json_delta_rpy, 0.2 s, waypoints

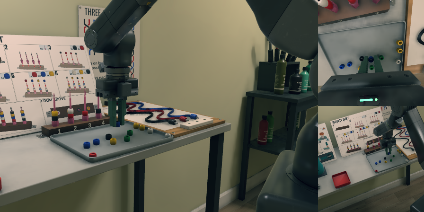R 602 -111 48, 1 0 -100, -35 -94 0, 16. Camera 96 579 272, 47 -86 -20, -88 -48 3

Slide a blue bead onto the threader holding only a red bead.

{"arm": {"position": {"x": 34.2, "y": -6.1, "z": 33.2}, "rotation": {"roll": 0.0, "pitch": 0.1, "yaw": 0.1}, "grip": 0.11}}
